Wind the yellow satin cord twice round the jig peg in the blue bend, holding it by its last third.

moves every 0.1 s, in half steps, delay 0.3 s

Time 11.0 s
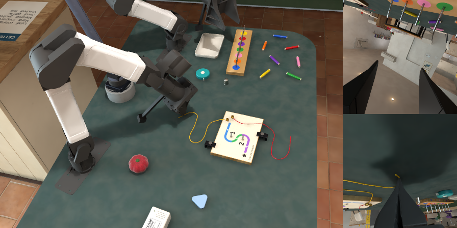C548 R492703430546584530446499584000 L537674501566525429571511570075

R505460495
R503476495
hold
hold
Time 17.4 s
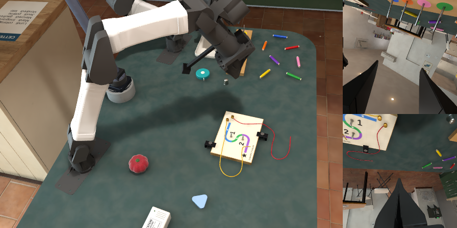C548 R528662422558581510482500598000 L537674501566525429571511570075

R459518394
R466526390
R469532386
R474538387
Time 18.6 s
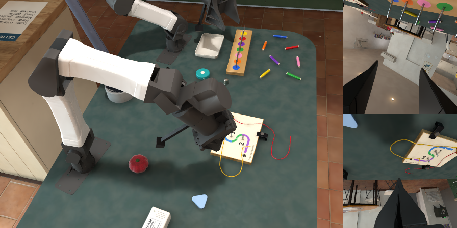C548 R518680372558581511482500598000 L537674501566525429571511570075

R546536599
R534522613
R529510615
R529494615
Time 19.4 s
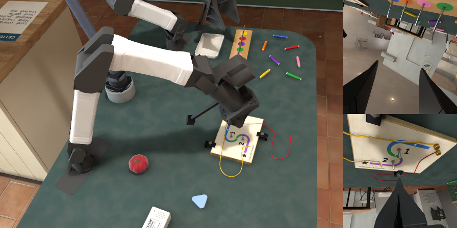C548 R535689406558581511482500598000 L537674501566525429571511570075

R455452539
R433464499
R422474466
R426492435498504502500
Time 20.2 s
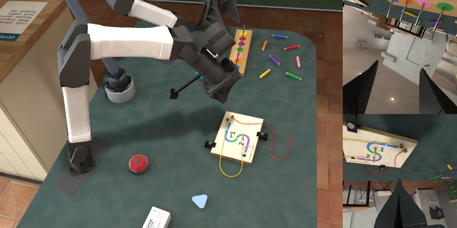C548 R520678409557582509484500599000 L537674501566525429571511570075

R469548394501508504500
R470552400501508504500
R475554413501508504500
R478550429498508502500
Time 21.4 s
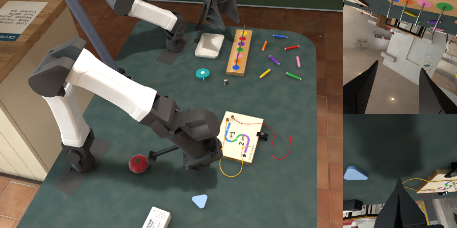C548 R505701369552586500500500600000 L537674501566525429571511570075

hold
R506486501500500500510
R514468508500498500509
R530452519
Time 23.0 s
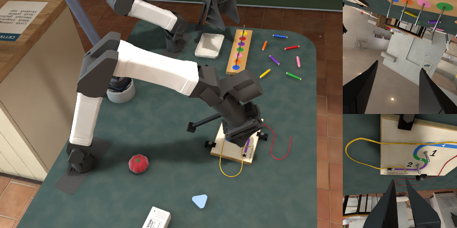C548 R534695390553585501498500600020 L537674501566525429571511570075

hold
R509508504500500500497
R516516509500500500496
R518524509
R514526508
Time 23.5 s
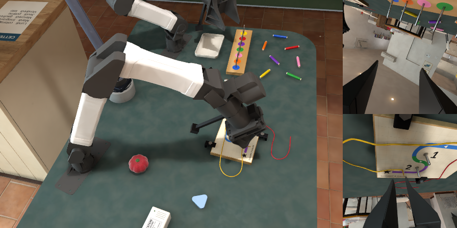C548 R535697390553585501498500600020 L537674501566525429571511570075

R509524504
R506520501
R504518499
R504520501500500498484
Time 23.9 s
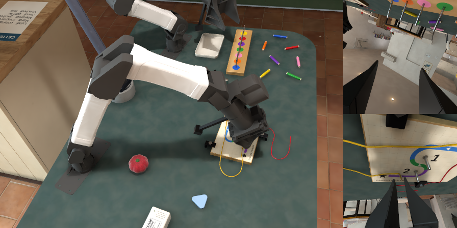C548 R538701392553585501498500600016 L537674501566525429571511570075

R504520501
hold
R501520496498502502500
R501516496
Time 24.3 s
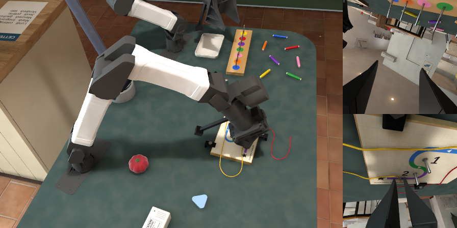C548 R538702392554584502498500600000 L537674501566525429571511570075

R500498498500496498500
R495476497499490496500
R485452497499484494500
R477436496500480492500
R471446499500482492500
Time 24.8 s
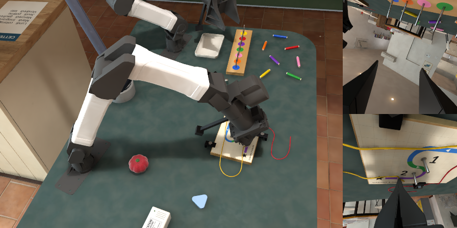C548 R538701392554584502496500600000 L537674501566525429571511570075

R472462501501486494500
R480482502501492496500
R490492500
R496498501500498500500
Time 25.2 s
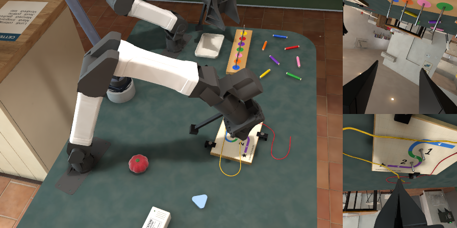C548 R534691392557582509485500599000 L537674501566525429571511570075

R500498500
hold
hold
R499502516
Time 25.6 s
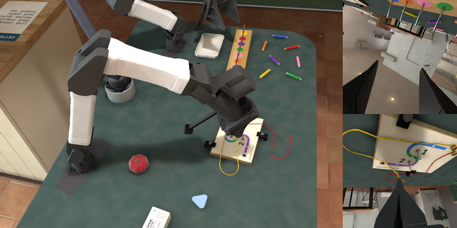C548 R532690392558581510483500598000 L537674501566525429571511570075

R501502536
R512500561
R522492583
R527474597
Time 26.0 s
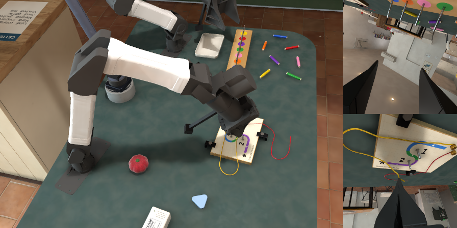C548 R532690394558581510482500598000 L537674501566525429571511570075

R527454599
R525438595
R520426590
R507418576
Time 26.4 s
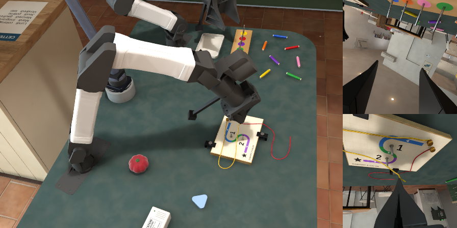C548 R536687409558581510482500598000 L537674501566525429571511570075

R492416561
R466426535
R447438508
R430454477
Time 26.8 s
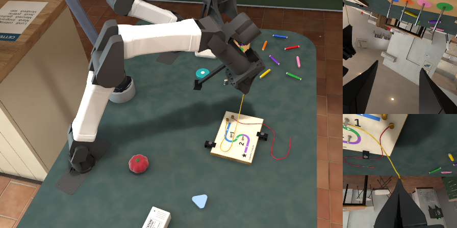C548 R539672425558581511482500598000 L537674501566525429571511570075

R425464451
R429482428
R438496412
R448508402
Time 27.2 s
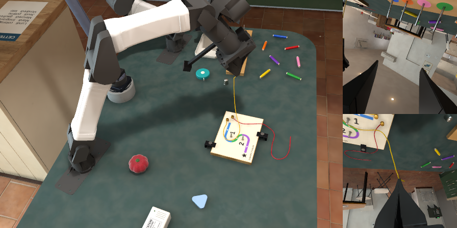C548 R530661425558581510482500598000 L537674501566525429571511570075

R455514397
R461522396
R467526396
R477534394
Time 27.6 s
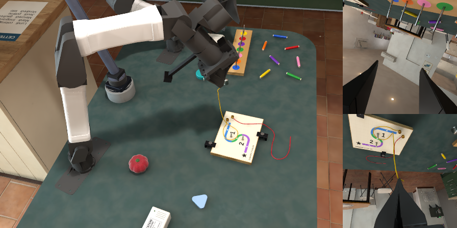C548 R518661409558581510483500598000 L537674501566525429571511570075

R485540393
R493544400
R498544409
R504536428
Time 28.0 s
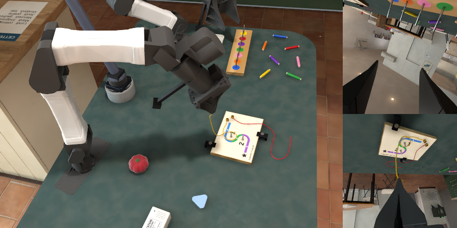C548 R513666389558581510483500598000 L537674501566525429571511570075

R508528447
R507516472
hold
hold
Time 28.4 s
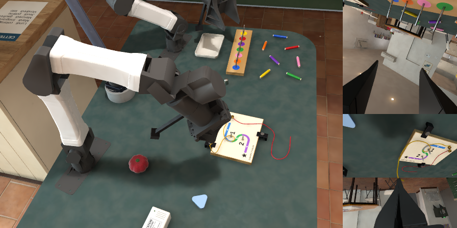C548 R512674373558581510483500598000 L537674501566525429571511570075

R500502500
R504504499
R516514501
R533528502
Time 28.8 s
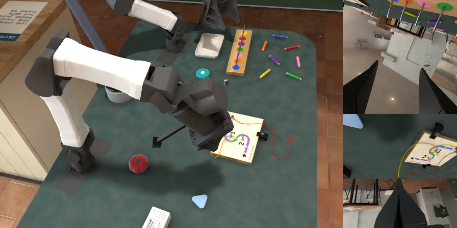C548 R513675371558581510483500599000 L537674501566525429571511570075

R553544510
R564556524
R563556551
R553550575
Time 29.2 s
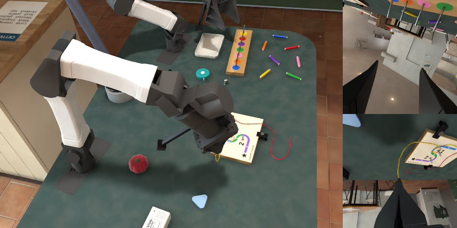C548 R518680371558581510482500598000 L537674501566525429571511570075

R543536595
R533524608
R533510614
R534500613
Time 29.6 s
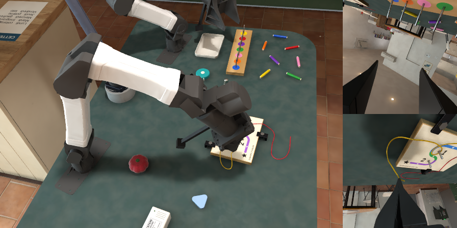C548 R528689383558581510482500598000 L537674501566525429571511570075

R534484610
R526472603
R512458593
R495452580
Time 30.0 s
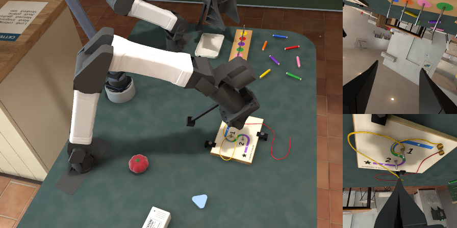C548 R535689404558581510482500598000 L537674501566525429571511570075

R468452553
R445458521
R431470483
R429484451
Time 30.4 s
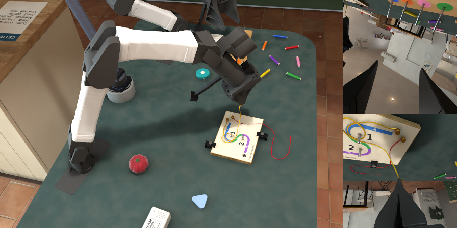C548 R535681419558581511482500598000 L537674501566525429571511570075

R432500424500504502500
R442512410500506502500
R453528403498508502500
R460540402498508502500
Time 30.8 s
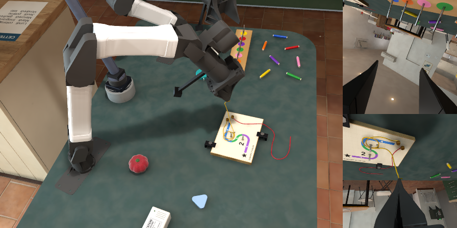C548 R522677412557581510483500599000 L537674501566525429571511570075

R468550398499508504500
R472556398501508504500
R473556403501508504500
R473554414501508504500
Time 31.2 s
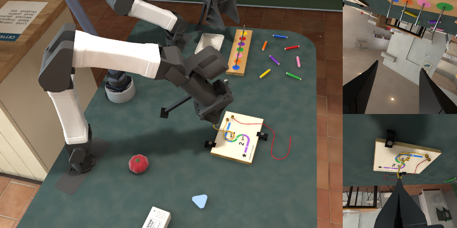C548 R514684394556583506488500599000 L537674501566525429571511570075

R476548431501506504500
R479540445501506504500
R479538455499508504500
R480536459499508504500
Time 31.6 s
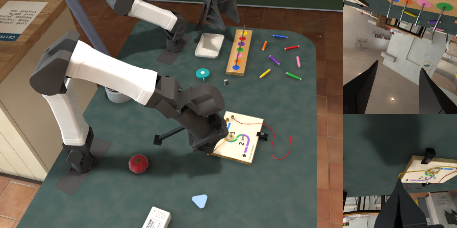C548 R509694378554584504494500600000 L537674501566525429571511570075

R481534465499508504500
R484528471500508502500
R490518480
hold
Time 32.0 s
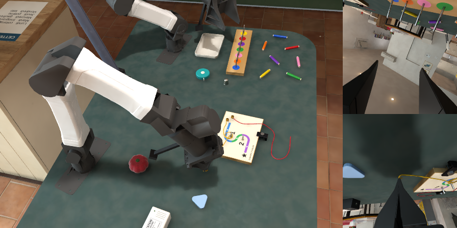C548 R506700370552585500499500600000 L537674501566525429571511570075

hold
hold
hold
hold
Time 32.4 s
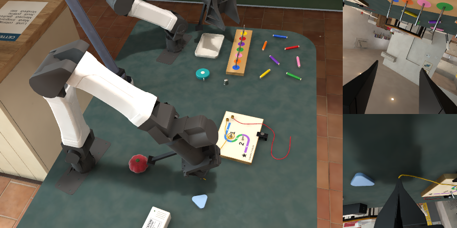C548 R504703367552586499501500600000 L537674501566525429571511570075

hold
hold
hold
hold
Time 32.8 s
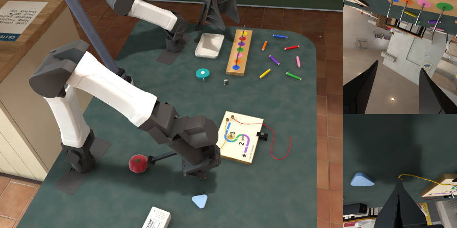C548 R504703367552586499501500600000 L537674501566525429571511570075

hold
hold
hold
hold
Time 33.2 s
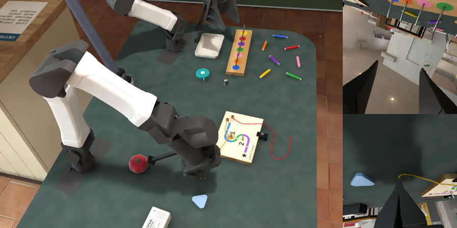C548 R504703367552586499501500600000 L537674501566525429571511570075

hold
hold
hold
hold
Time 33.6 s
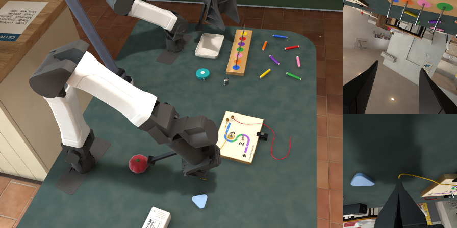C548 R504703367552586499501500600000 L537674501566525429571511570075

hold
hold
hold
hold
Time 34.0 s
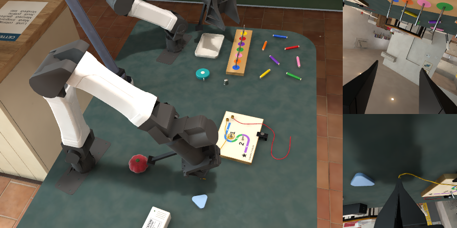C548 R504703367552586499501500600000 L537674501566525429571511570075

hold
hold
hold
hold
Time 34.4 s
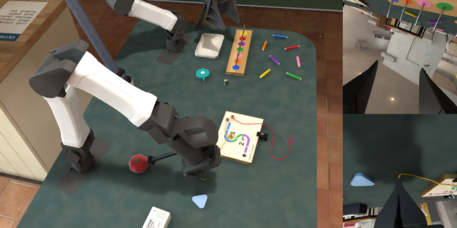C548 R504703367552586499501500600000 L537674501566525429571511570075

hold
hold
hold
hold
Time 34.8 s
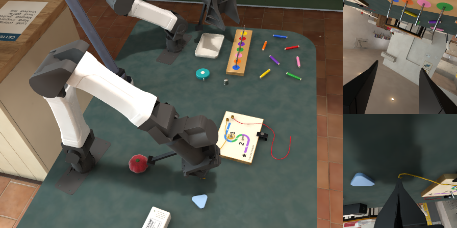C548 R504703367552586499501500600000 L537674501566525429571511570075

hold
hold
hold
hold
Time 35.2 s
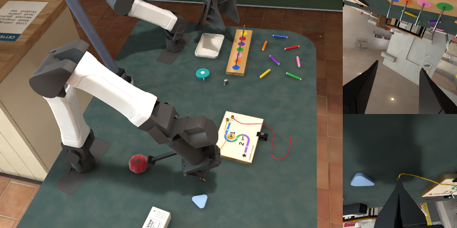C548 R504703367552586499501500600000 L537674501566525429571511570075

hold
hold
hold
hold
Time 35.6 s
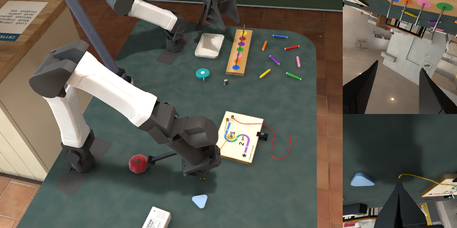C548 R504703367552586499501500600000 L537674501566525429571511570075

hold
hold
hold
hold
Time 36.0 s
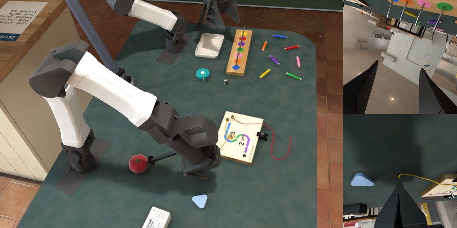C548 R504703367552586499501500600000 L537674501566525429571511570075

hold
hold
hold
hold
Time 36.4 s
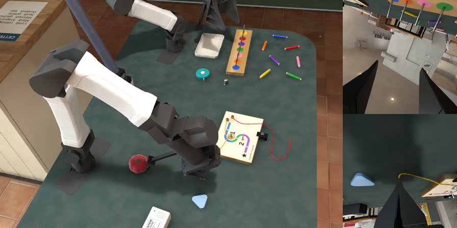C548 R504703367552586499501500600000 L537674501566525429571511570075

hold
hold
hold
hold
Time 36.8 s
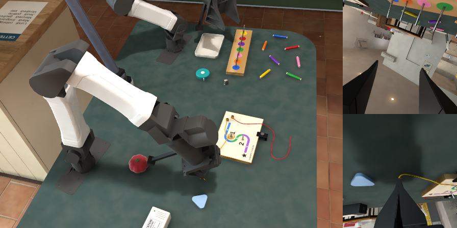C548 R504703367552586499501500600000 L537674501566525429571511570075

hold
hold
hold
hold
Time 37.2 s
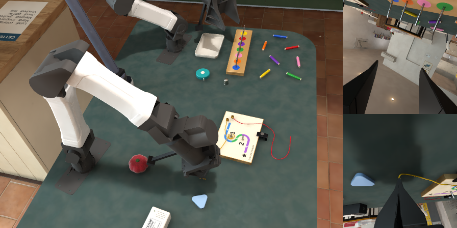C548 R504703367552586499501500600000 L537674501566525429571511570075

hold
R497500494
R494500489
R493500487
